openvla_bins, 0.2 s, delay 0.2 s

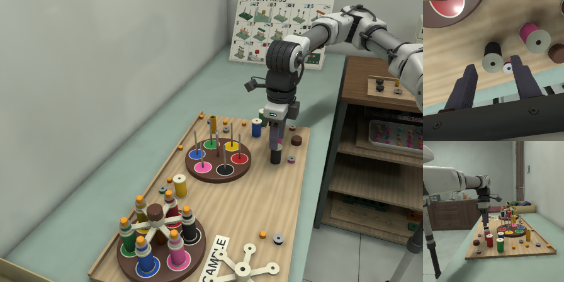R 171 -4 828, 5 81 58, 45 -54 71, 45. Base. Camera 576, -5 -81 -58

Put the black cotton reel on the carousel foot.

128 136 134 128 128 128 104 128 128 128
